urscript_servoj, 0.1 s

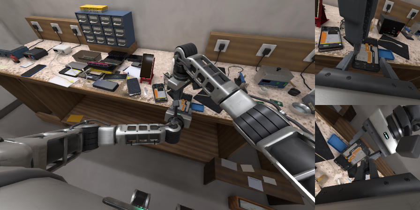R joints 64 -8 -53 55 -136 103 168, 518 36 114, 0 0 -100, -87 50 0, 11. L joints 36 17 -77 90 -30 -64 -95, 526 6 38, 92 -10 -37, -10 -99 0, 74. Torso joints 417. Camera 116 21 508, 64 18 -75, 27 -96 0
servoj([1.1107, -0.1346, -0.9254, 0.9568, -2.3656, 1.7979, 2.9336]) # right
rq_move(228) # right
servoj([0.6202, 0.2912, -1.3382, 1.5769, -0.5168, -1.1121, -1.6577]) # left
rq_move(83) # left
set_torso([0.417])

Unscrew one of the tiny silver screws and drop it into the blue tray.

servoj([1.1053, -0.1306, -0.9307, 0.9632, -2.3641, 1.7941, 2.9197]) # right
rq_move(255) # right
servoj([0.6201, 0.2912, -1.3383, 1.5800, -0.5215, -1.1153, -1.6592]) # left
rq_move(106) # left
